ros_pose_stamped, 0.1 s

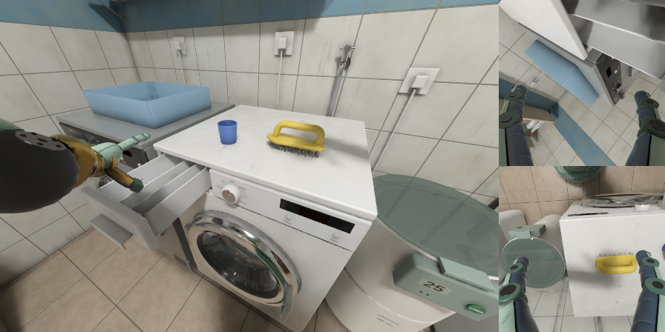R 358 11 1147, 0 0 -100, 0 100 0, 83, tips 0 -50 96, 0 49 97. L 243 363 928, 69 58 -43, -70 39 -60, 83, tips 0 49 96, 0 -50 97. Camera 111 42 1085, 74 38 -56, 46 -89 0
right_pose: {position: {x: 0.3577, y: 0.0107, z: 1.1470}, orientation: {x: 0.001, y: -1.000, z: 0.001, w: 0.001}}
right_gripper: {position: 0.0832}
right_thumb: {thumb_x: 0.0000, thumb_y: -0.0495, thumb_z: 0.0964}
right_index: {index_x: 0.0000, index_y: 0.0490, index_z: 0.0969}
left_pose: {position: {x: 0.2425, y: 0.3633, z: 0.9277}, orientation: {x: -0.552, y: 0.642, z: -0.006, w: 0.533}}
left_gripper: {position: 0.0832}
left_thumb: {thumb_x: 0.0000, thumb_y: 0.0493, thumb_z: 0.0963}
left_index: {index_x: 0.0000, index_y: -0.0496, index_z: 0.0968}

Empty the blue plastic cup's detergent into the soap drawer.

right_pose: {position: {x: 0.3576, y: 0.0107, z: 1.1470}, orientation: {x: 0.001, y: -1.000, z: 0.001, w: 0.000}}
left_pose: {position: {x: 0.2952, y: 0.3472, z: 0.9295}, orientation: {x: -0.515, y: 0.682, z: 0.043, w: 0.517}}
left_thumb: {thumb_x: 0.0000, thumb_y: 0.0497, thumb_z: 0.0961}
left_index: {index_x: 0.0000, index_y: -0.0495, index_z: 0.0970}
